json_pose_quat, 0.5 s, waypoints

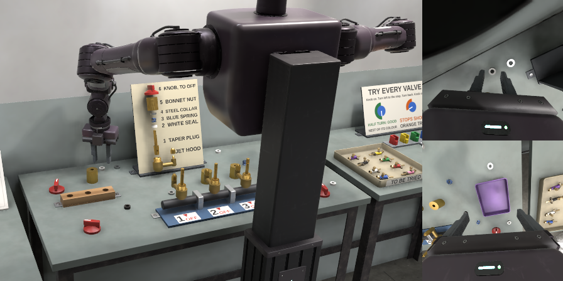R 395 -386 174, 0 0 -100, -10 -100 0, 110. L 609 258 43, 11 -7 -99, -52 -85 0, 36. Base. Camera -1121 741 896, 82 -42 -40, -43 -90 6
{"right": {"position": [0.395, -0.386, 0.174], "rotation": [0.001, 0.999, -0.049, -0.001], "gripper": 0.110}, "left": {"position": [0.609, 0.258, 0.043], "rotation": [0.017, 0.961, -0.269, 0.060], "gripper": 0.036}, "base": [0.000, 0.000, 0.000]}

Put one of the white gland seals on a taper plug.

{"right": {"position": [0.395, -0.385, 0.174]}, "left": {"position": [0.609, 0.258, 0.014]}}
